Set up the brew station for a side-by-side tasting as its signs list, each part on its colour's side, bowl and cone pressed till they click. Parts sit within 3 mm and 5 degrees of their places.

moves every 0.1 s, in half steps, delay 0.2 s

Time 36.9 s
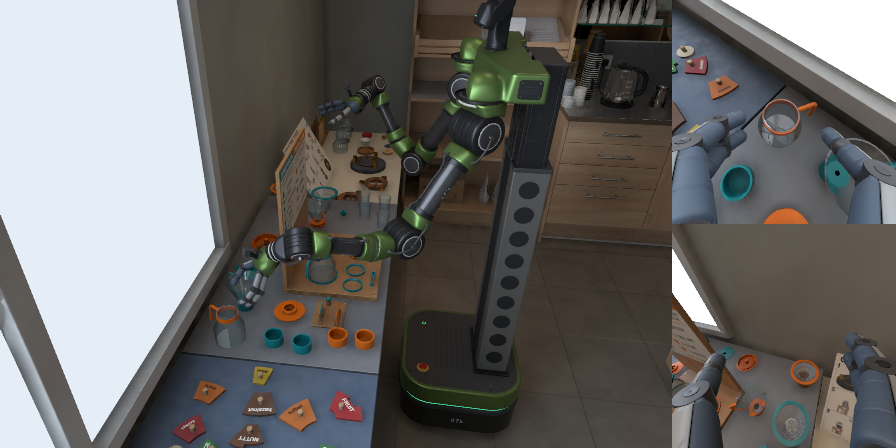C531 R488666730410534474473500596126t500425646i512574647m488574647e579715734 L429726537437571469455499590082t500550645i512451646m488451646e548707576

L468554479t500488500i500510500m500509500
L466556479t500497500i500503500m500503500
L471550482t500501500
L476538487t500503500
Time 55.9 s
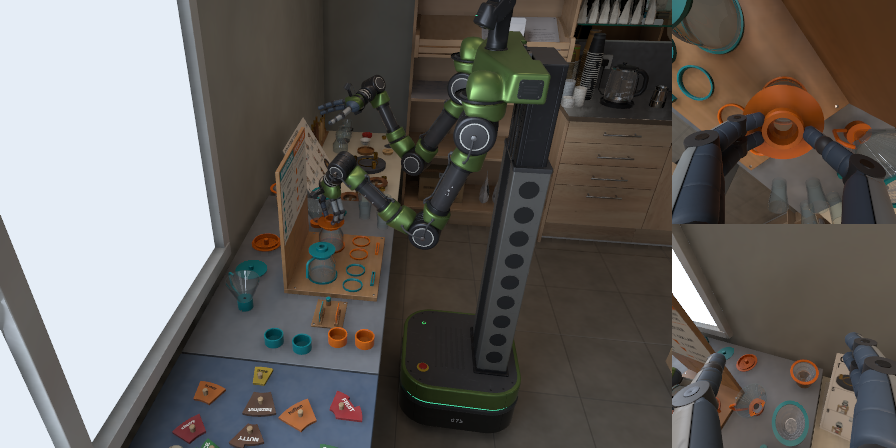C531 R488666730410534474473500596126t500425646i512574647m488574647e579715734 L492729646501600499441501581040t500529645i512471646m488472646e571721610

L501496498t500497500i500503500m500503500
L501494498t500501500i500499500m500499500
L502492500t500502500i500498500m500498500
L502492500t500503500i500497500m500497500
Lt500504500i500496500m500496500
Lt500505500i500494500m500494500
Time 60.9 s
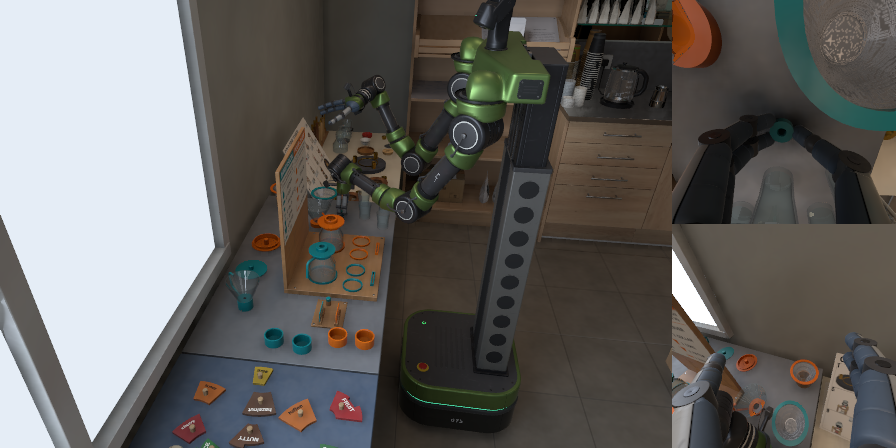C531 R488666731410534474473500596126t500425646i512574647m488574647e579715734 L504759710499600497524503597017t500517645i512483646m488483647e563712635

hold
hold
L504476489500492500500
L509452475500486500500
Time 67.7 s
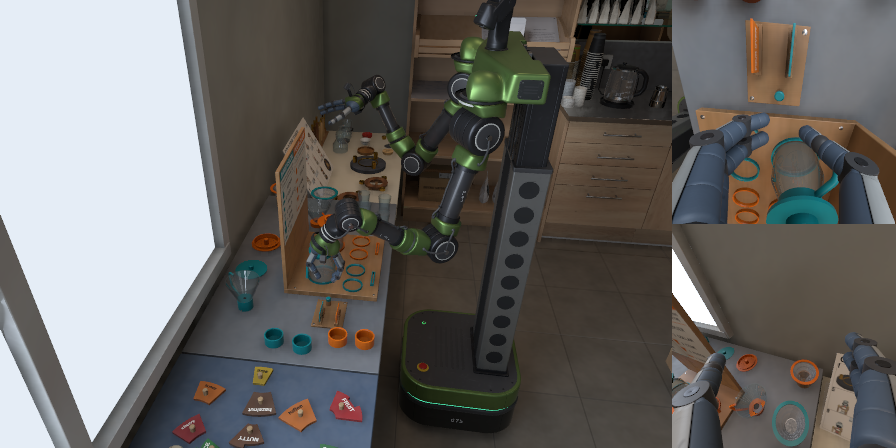C531 R488666730410534474473500596126t500425646i512574647m488574647e579715734 L489740572501600501401501513032t500525646i512476646m488476647e579723594

hold
hold
hold
hold
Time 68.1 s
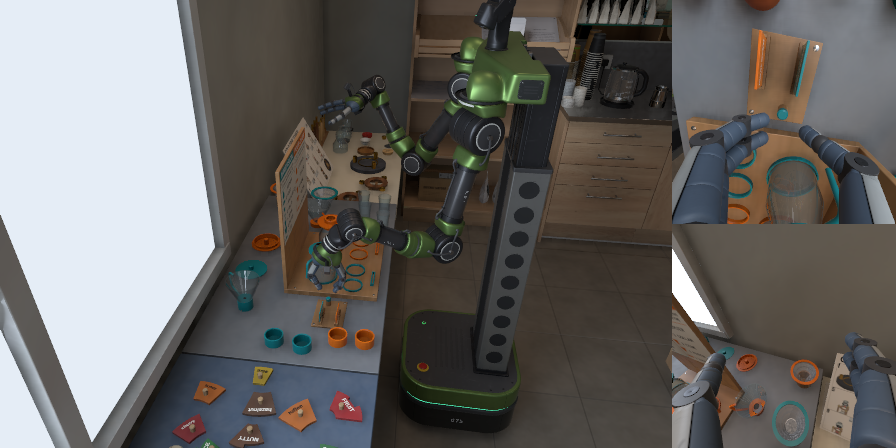C531 R488666730410534474473500596126t500425646i512574647m488574647e579715734 L490745568500600500400500506032t500525646i512476646m488476647e582724595

hold
L500498502
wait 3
L501522498500498500500t500495500i500504500m500505500
L501546494t500497499i500502500m500503499
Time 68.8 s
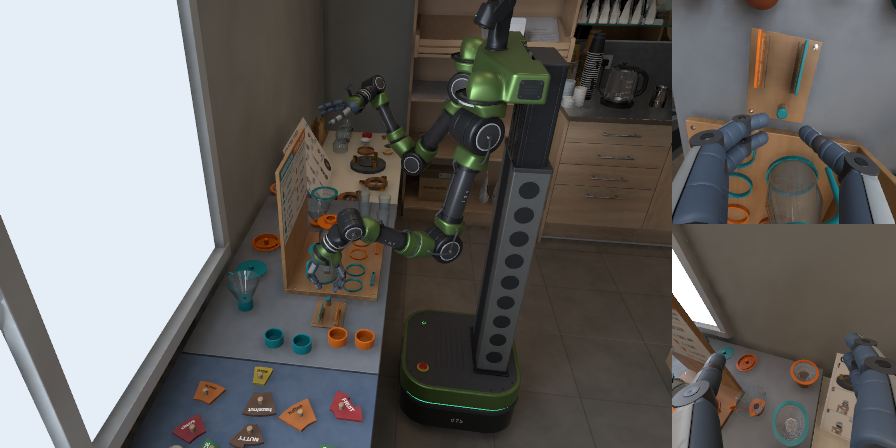C531 R488666730410534474473500596126t500425646i512574647m488574647e579715734 L490745568500600500400500507032t500525646i512476646m488476647e582724595

L501560494t500493498i500505499m500506498
L499554496t500498500i500501500m500502500
L502536500t500495499i500503499m500504499
Lt500501501i500501501m500500501
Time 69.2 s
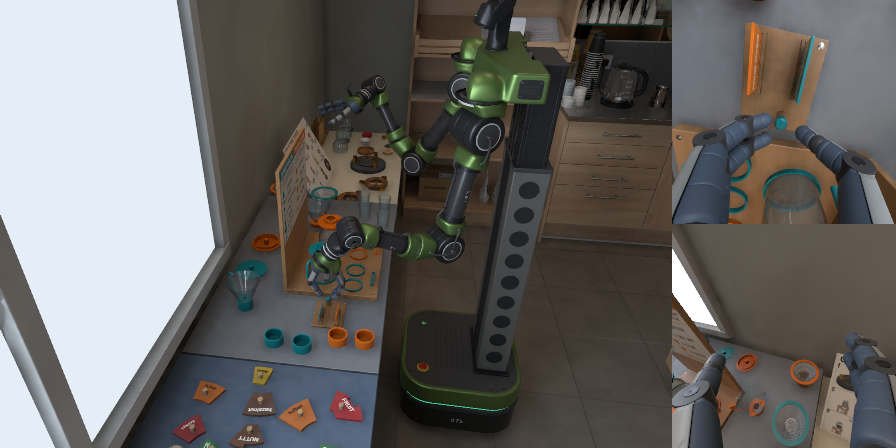C531 R488666730410534474473500596126t500425646i512574647m488574647e579715734 L490753567500600500400500506023t500520645i512479646m488480646e583724596

Lt500497500i500503500m500502500
Lt500498501i500502501m500502501
Lt500496500i500505500m500504500
Lt500496500m500504500
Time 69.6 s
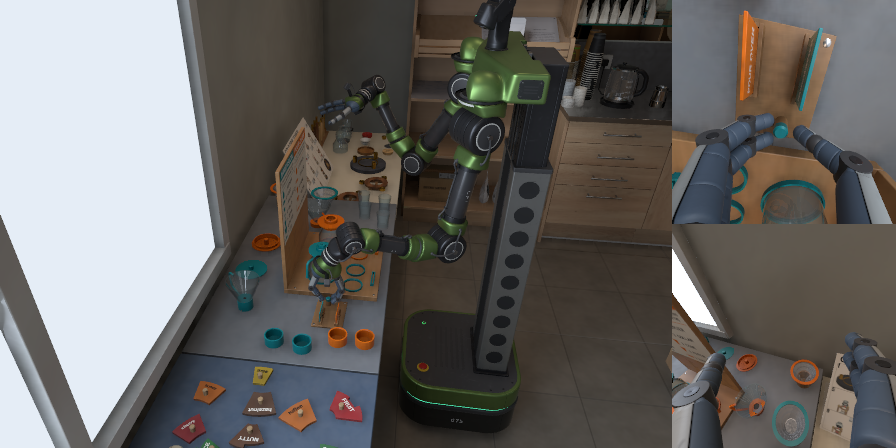C531 R488666730410534474473500596126t500425646i512574647m488574647e579715734 L490756568500600500400500506019t500518645i512481646m488482646e585724596

Lt500495500i500505500m500505500
Li500505500m500505500
Lt500498499i500502499m500502499
Lt500494497i500505498m500504498
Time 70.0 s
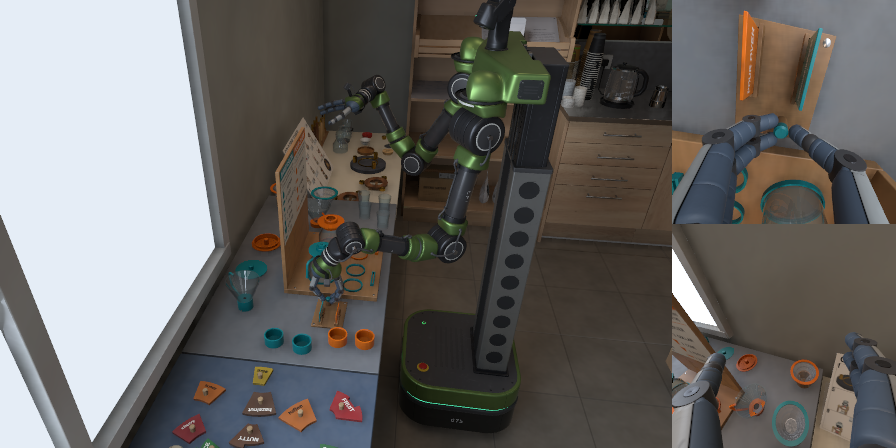C531 R488666730410534474473500596126t500425646i512574647m488574647e579715734 L490756567500600500400500506010t500513645i512486647m488486647e585724596

Lt500490495i500508497m500507497
Lt500490496i500508497m500507497
Li500508497
Li500509497
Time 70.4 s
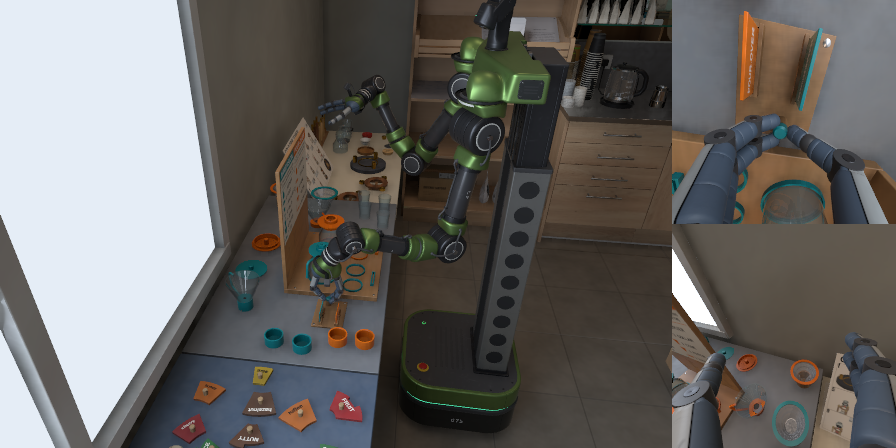C531 R488666730410534474473500596126t500425646i512574647m488574647e579715734 L490756567500600500400500506005t500510644i512487646m488489646e585724596

Lm500506498
hold
hold
L500476500
L501450504500504500500
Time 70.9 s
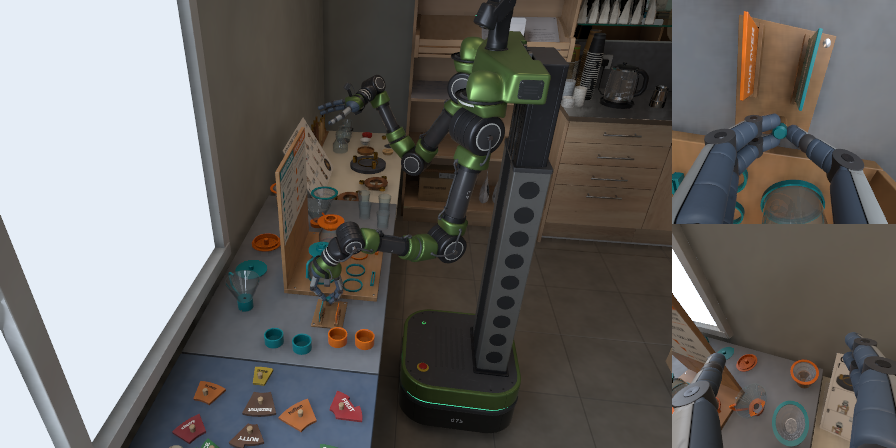C531 R488666730410534474473500596126t500425646i512574647m488574647e579715734 L490756567500600500400500506005t500510644i512487646m488489645e585724596

L504420518500514500500
L508404535500524500500
L503394551500534500500
L494392561500540500500
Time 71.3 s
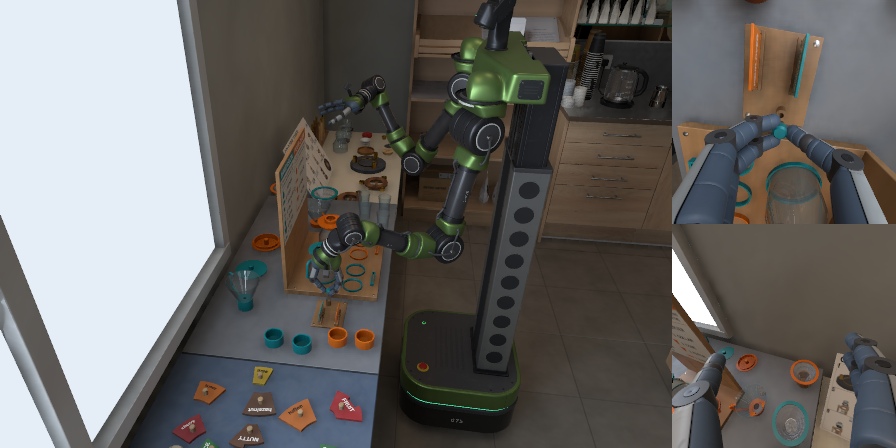C531 R488666730410534474473500596126t500425646i512574647m488574647e579715734 L490747569500600500401500511005t500510644i512487646m488489645e583724595

L482398572500542500500
L476404582501542498500
L475416594501536498500
L478432601502532500500
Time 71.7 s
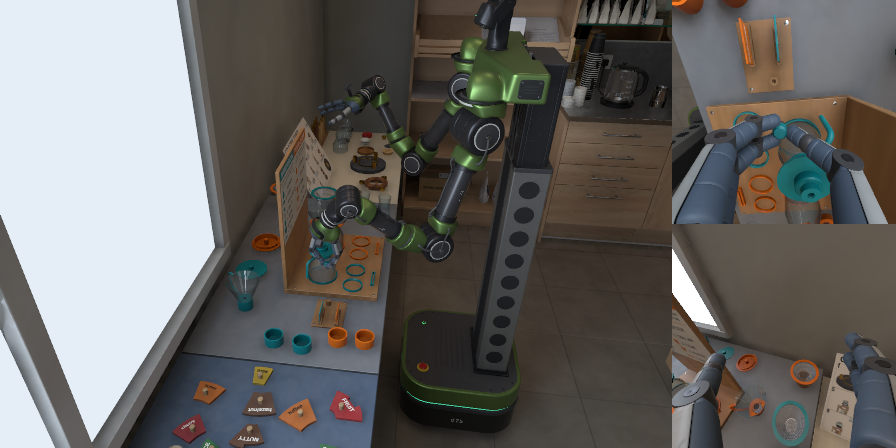C531 R488666730410534474473500596126t500425646i512574647m488574647e579715734 L488728581499600499406500534005t500510644i512487646m488489645e575722594

L487462593500526500500
L493488576500522500500
L498500546
L501502520502506500500
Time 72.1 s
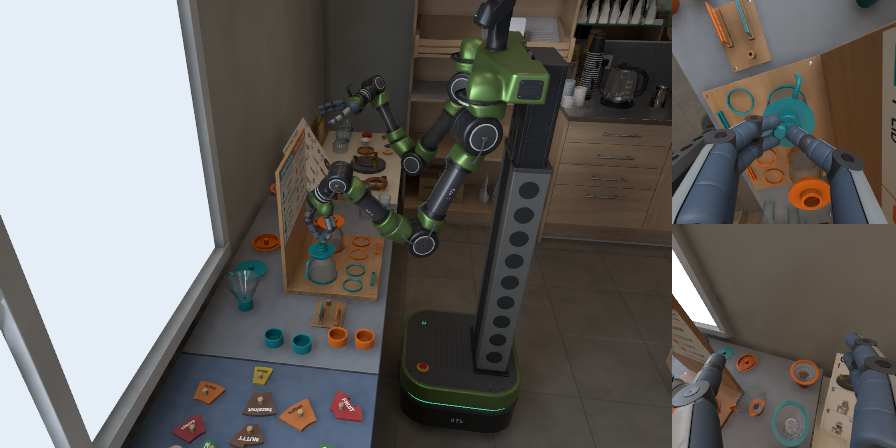C531 R488666730410534474473500596126t500425646i512574647m488574647e579715734 L484717598500600499415500552004t500510644i512487646m488489645e564719596

hold
Li500510496
hold
hold
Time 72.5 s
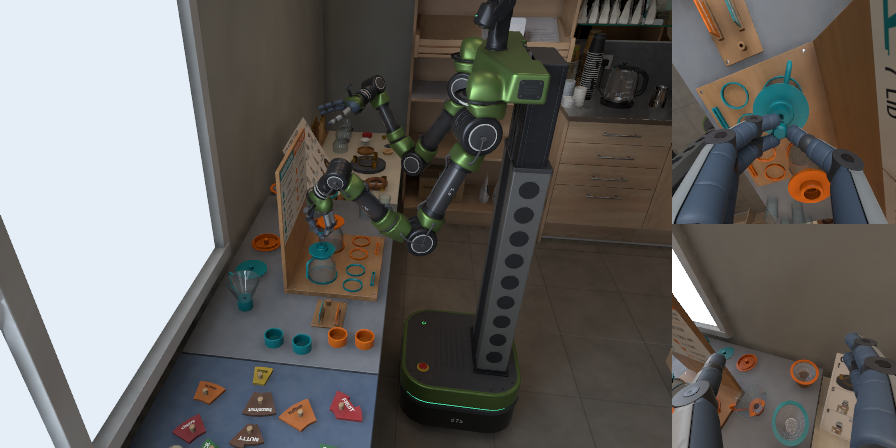C531 R488666730410534474473500596126t500425646i512574647m488574647e579715734 L484718602500600500417500556004t500510644i512487646m488489645e563719598

hold
L502506500
L502514500
L502518500
L502518500
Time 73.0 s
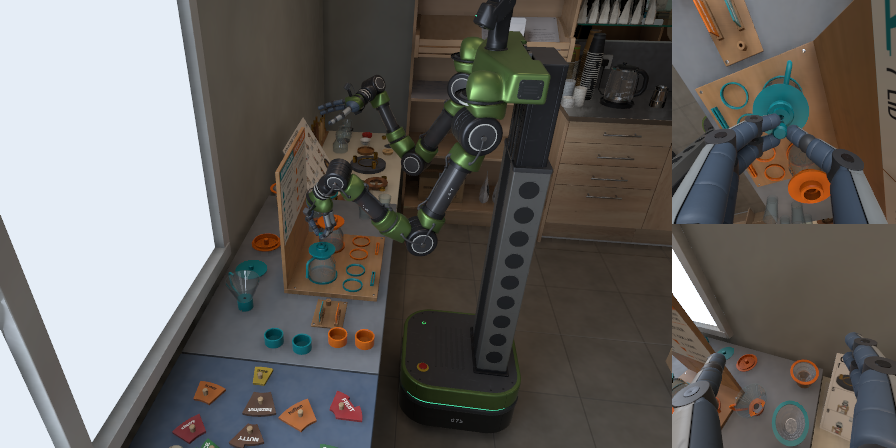C531 R488666730410534474473500596126t500425646i512574647m488574647e579715734 L484718602500600500417500556004t500510644i512488646m488489645e563719598

L502516500
L502516500
L502518500
L502516500
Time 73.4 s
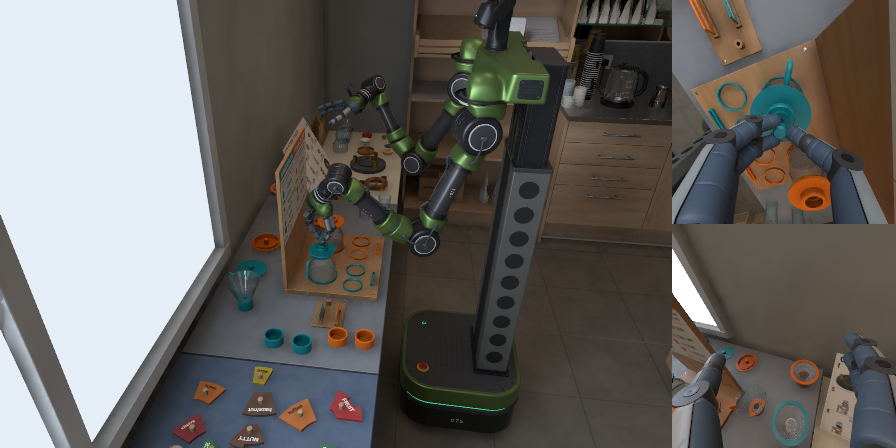C531 R488666730410534474473500596126t500425646i512574647m488574647e579715734 L484722602500600500417500555004t500510644i512488646m488489645e566720598

L502512500
hold
hold
hold
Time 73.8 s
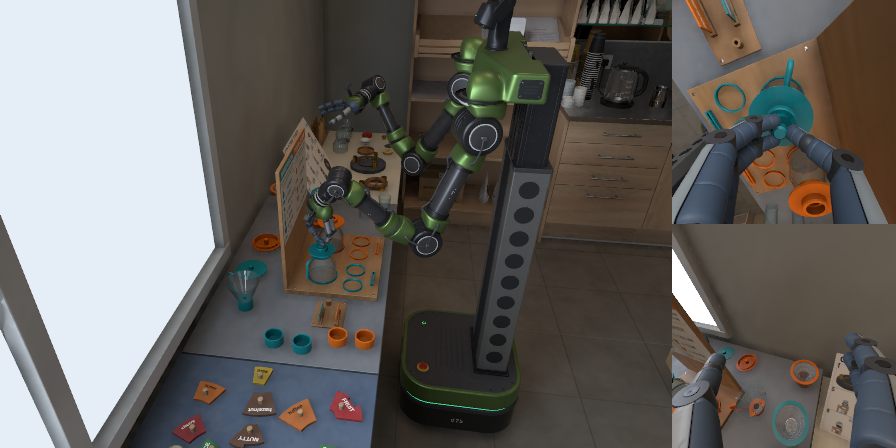C531 R488666730410534474473500596126t500425646i512574647m488574647e579715734 L484724602500600500417500556004t500510644i512488646m488489645e567720598

Lt500494498i500508497m500504499
Lt500498499i500503499m500501499
Lt500501500i500499500m500499500
Lt500502500i500498500m500498500
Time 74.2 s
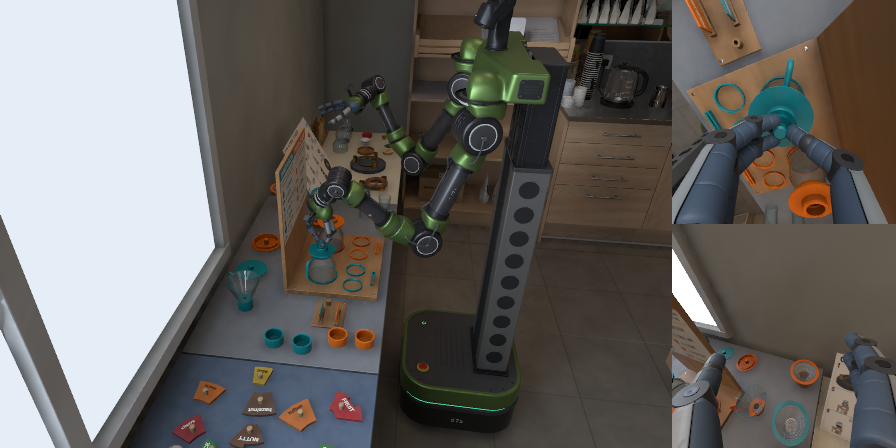C531 R488666730410534474473500596126t500425646i512574647m488574647e579715734 L484724602500600500417500556005t500510644i512488646m488489646e567720598

Lt500503500i500497500m500497500
Lt500504500i500496500m500495500
Lt500508501i500493501m500492501
Li500492501m500492501
Lt500505501i500492501m500496501
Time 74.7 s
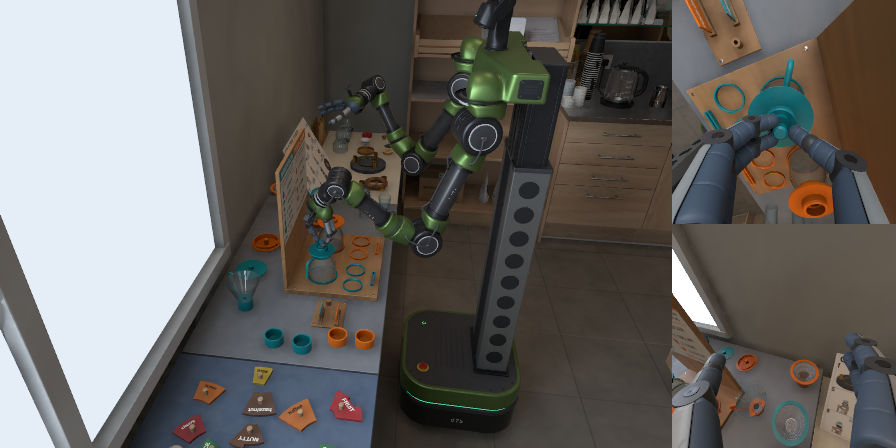C531 R488666730410534474473500596126t500425646i512574647m488574647e579715734 L484725602500600500417500556011t500514644i512485646m488486645e568720598

Li500496500
L501496498t500502500i500501500
L501482498
L503468497t500501500
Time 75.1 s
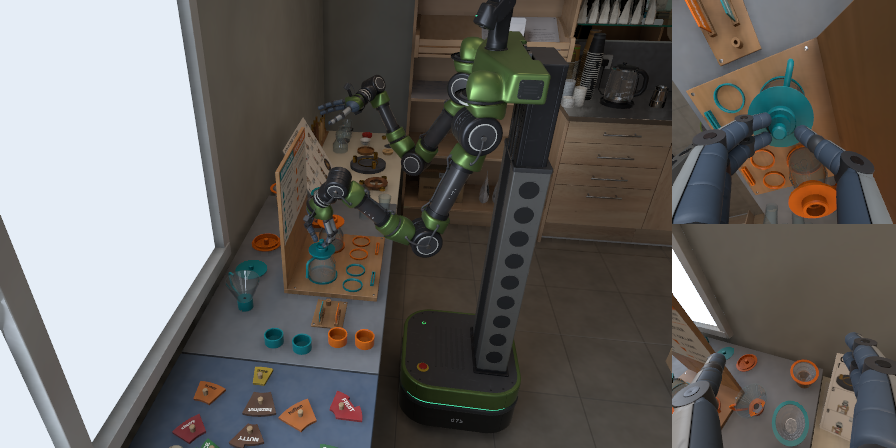C531 R488666730410534474473500596126t500425646i512574647m488574647e579715734 L484725602500600500417500556024t500520645i512478647m488480646e568720598

L513470493
L522480487
L529494483
L527500484
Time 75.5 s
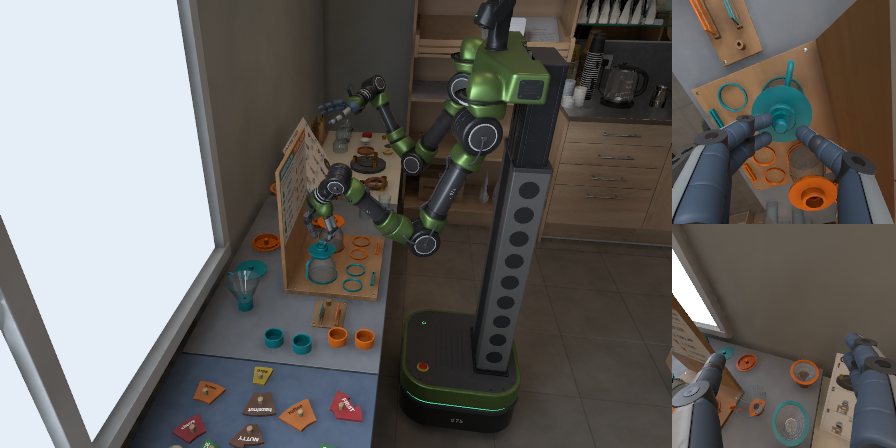C531 R488666730410534474473500596126t500425646i512574647m488574647e579715734 L485721602500600500417500555025t500522645i512479647m488480647e566720598

L518506490
L509512494
L504514499
L502514500
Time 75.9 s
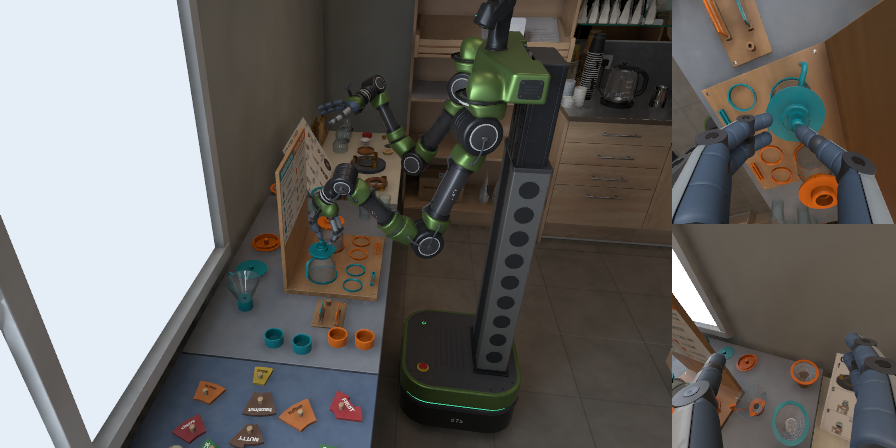C531 R488666730410534474473500596126t500425646i512574647m488574647e579715734 L489720599500600500417500555025t500522645i512480647m488480647e569720597

L502512500
Lt500499500
hold
hold
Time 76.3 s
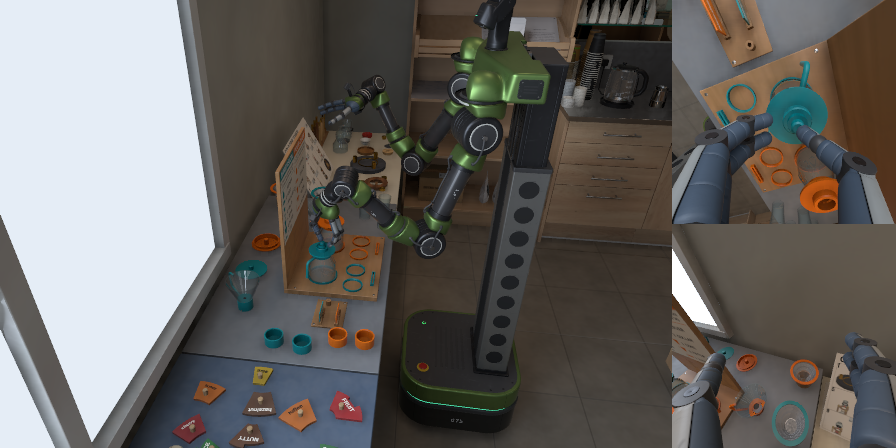C531 R488666730410534474473500596126t500425646i512574647m488574647e579715734 L489722599500600500417500556026t500523645i512480647m488480647e570721598

L503484495498502500500t500498500
L505468487495506503500
L506468454490514509500
L505486417484522512500t500504500i500496500m500495500
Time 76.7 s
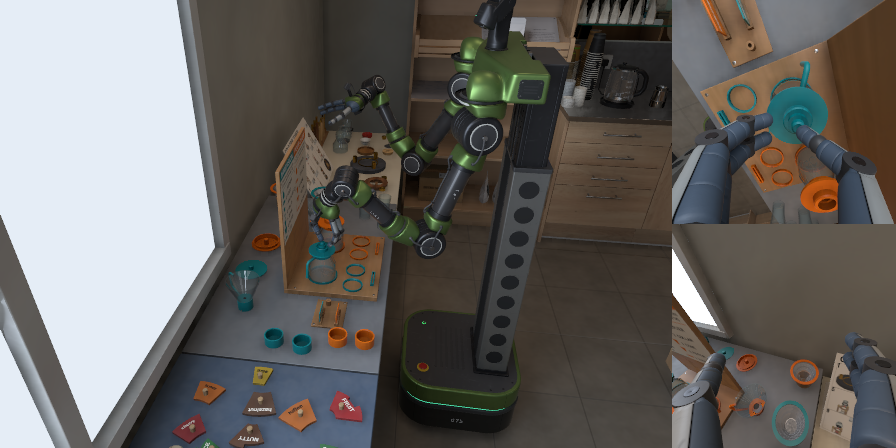C531 R488666730410534474473500596126t500425646i512574647m488574647e579715734 L489721599500600500417500556025t500522645i512480647m488480647e570721597

L495506388483528514500t500513500i500487500m500487500
L480516379483530514500t500521500i500479500m500479500
L458520382485532514500t500526500i500474500m500475500
L440518391487534513500t500528500i500472500m500472500
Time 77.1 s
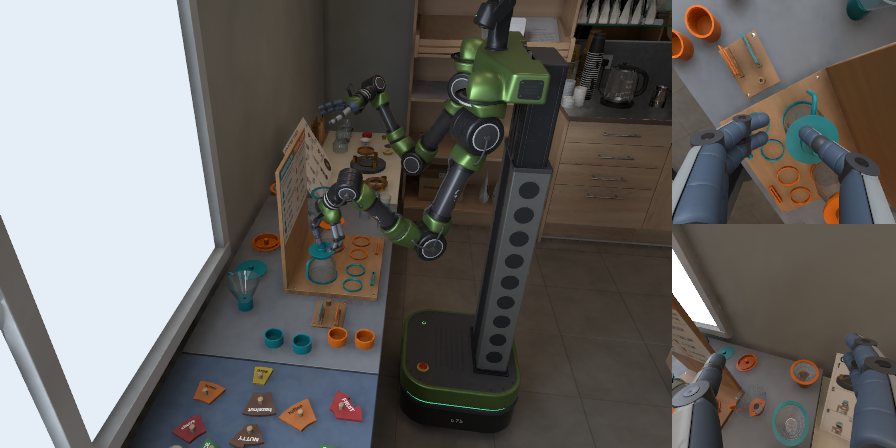C531 R488666730410534474473500596126t500425646i512574647m488574647e579715734 L489719586493599492424499565032t500525645i512476647m488476647e569721594

L422514403489536513500t500528500i500472500m500472500
L409510416489538513500t500525500i500474500m500474500
L395506436489540515500t500518499i500482499m500482499
L385502455490542517500
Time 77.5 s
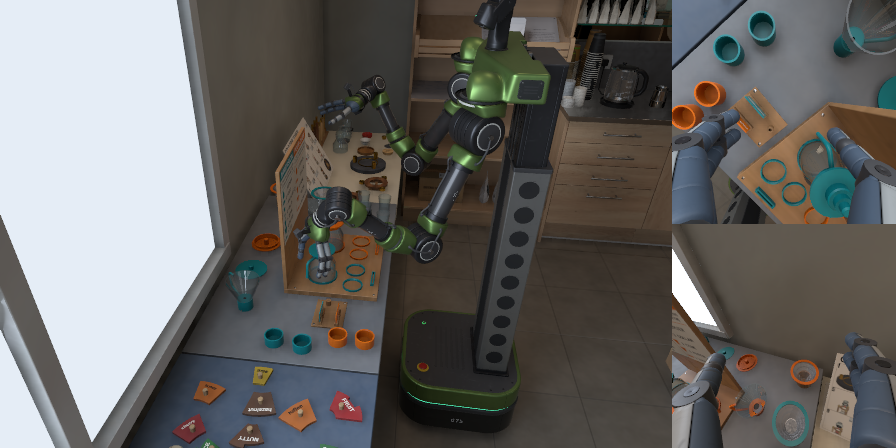C531 R488666730410534474473500596126t500425646i512574647m488574647e579715734 L476723564481597487442500582105t500562646i512439648m488440648e564718587

L380500476492540518500
L378502495492540520500
L380506522493538522500
L387510543493536522500
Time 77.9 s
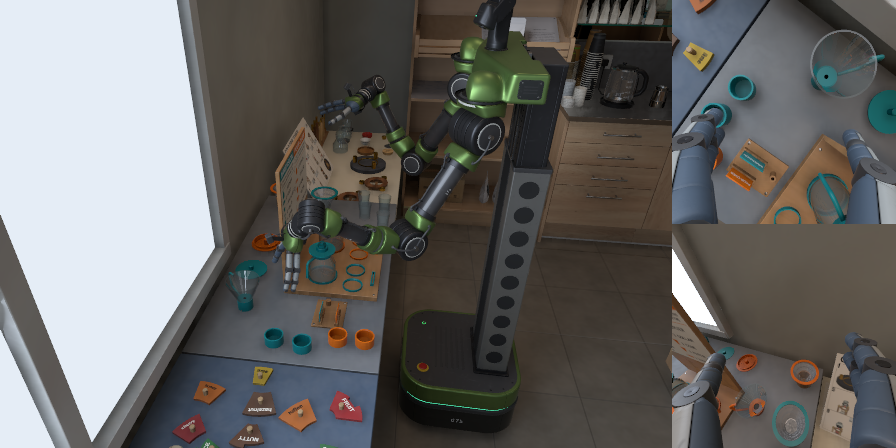C531 R488666730410534474473500596126t500425646i512574647m488574647e579715734 L455724556469594488465500594126t500575645i512426647m488426647e551710579

L408514556495530522500
L433516557496522519500
L462512542499512515500
L485504522
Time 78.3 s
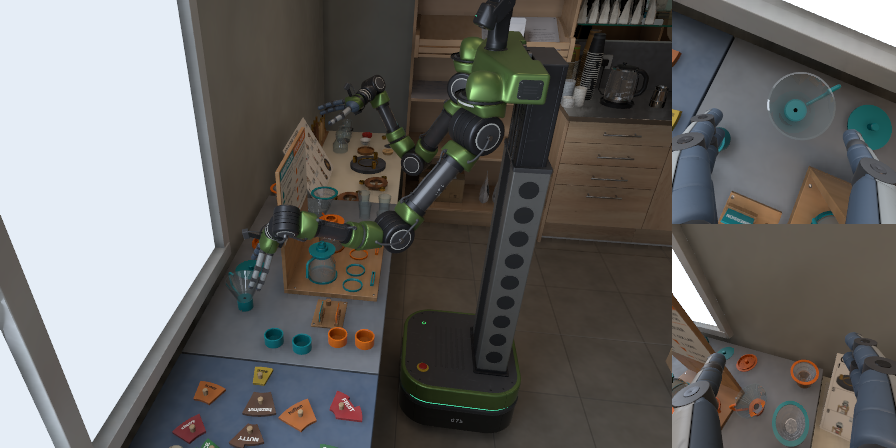C531 R488666730410534474473500596126t500425646i512574647m488574647e579715734 L435726563455589493485500599126t500575645i512426647m488426647e541702579

hold
hold
hold
L494518501498500500500t500495500i500504500m500504500
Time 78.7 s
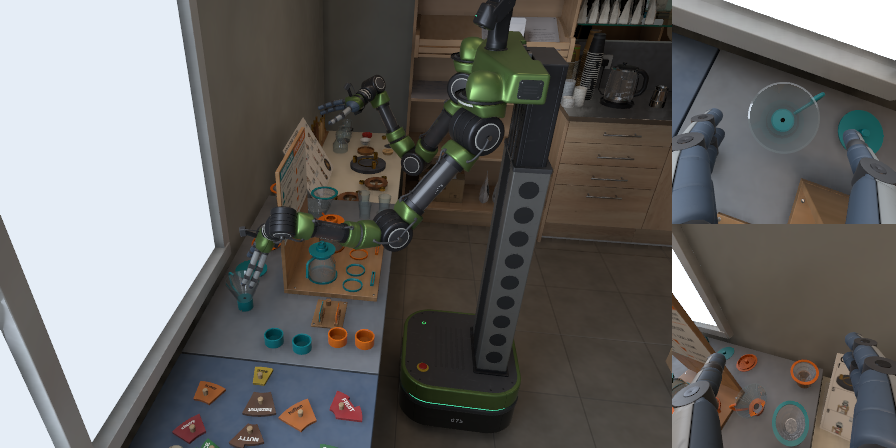C531 R488666730410534474473500596126t500425646i512574647m488574647e579715734 L431727567451587495489500599126t500575645i512426647m488426647e540702580

L486538503t500494500i500505500m500505500
L480552503t500494500m500505500
L480554501t500496500i500504500m500504500
L481548498t500491502i500506501m500506501
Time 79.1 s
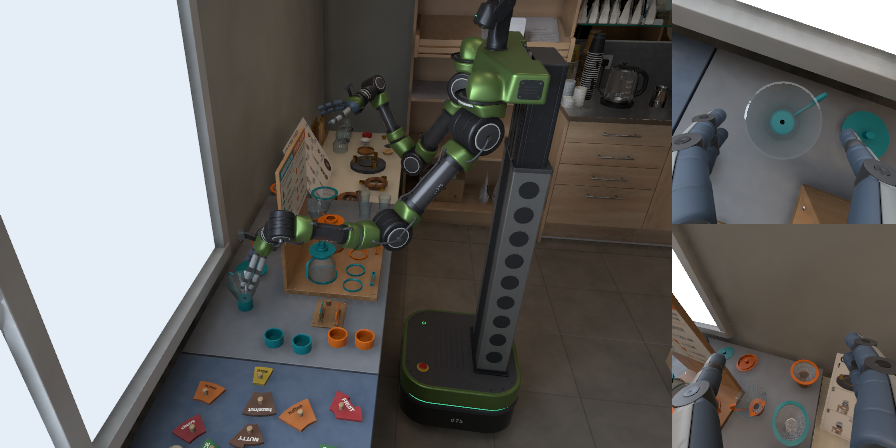C531 R488666730410534474473500596126t500425646i512574647m488574647e579715734 L430731568451587494489501599123t500570645i512431647m488431647e539702581

L485538499t500499500i500502500m500501500
L492522500
hold
hold
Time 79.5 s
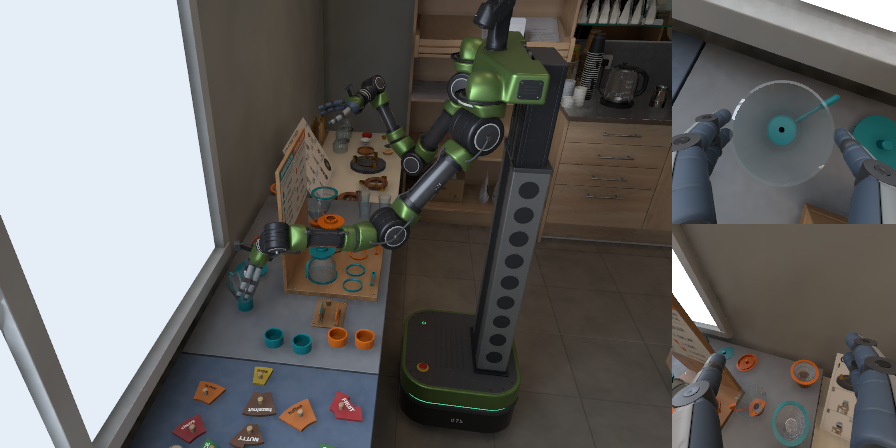C531 R488666730410534474473500596126t500425646i512574647m488574647e579715734 L426740567451587494489501599113t500565646i512435647m488435647e538700581

Lt500496500i500503500m500503500
Lt500495500i500504500m500504500
Lt500495500
Lt500495500i500503500m500504500
Lt500495500i500503500
